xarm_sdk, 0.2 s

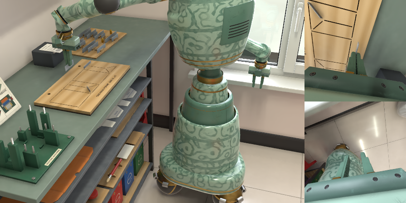R 3 -377 549, 1 1 -100, -87 -50 -1, 30. L 256 609 890, 2 -2 -100, 83 56 1, 1. Base. Camera -1242 1246 1652, 69 -50 -52, -59 -80 -2
right.set_servo_cartesian([2.7, -377.3, 548.9, -179.3, 0.4, -60.0])
right.set_gripper_position(233)
left.set_servo_cartesian([255.6, 609.0, 890.5, 179.6, 1.4, 124.1])
left.set_gripper_position(7)
base.move(0.0, 0.0, 0.0)

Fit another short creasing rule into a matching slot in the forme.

right.set_servo_cartesian([2.9, -377.1, 548.9, -179.3, 0.4, -60.0])
left.set_servo_cartesian([216.3, 641.0, 875.9, 179.6, 1.4, 124.6])
left.set_gripper_position(0)
